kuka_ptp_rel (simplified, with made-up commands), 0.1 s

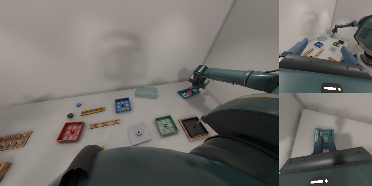R joints 54 82 -75 83 -126 64 91, 411 -652 58, 14 -50 -85, -97 -25 -1, 16. L joints -9 42 47 115 -46 90 -53, 318 331 331, 32 -95 -7, -95 -32 -7, 110. Torso joints 384. Base. Head -25 45. Camera 103 -34 534, 64 -30 -71, -42 -91 0

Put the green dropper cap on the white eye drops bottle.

R: GRIP(31.4)
